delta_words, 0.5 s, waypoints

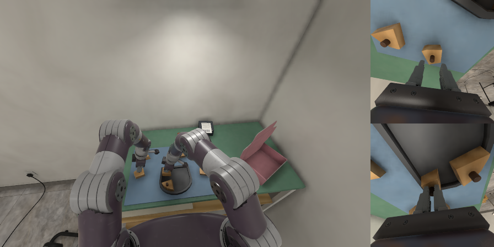R -119 802 419, -31 95 3, -9 1 -100, 14. L -281 765 415, -30 95 -6, 22 1 -98, 40. Base. Camera 869, 0 69 72, 100 0 0

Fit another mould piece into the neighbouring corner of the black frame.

R down 1 tipaway 0 open 31 L left 8 down 31 near 1 tipaway 0 B500500500
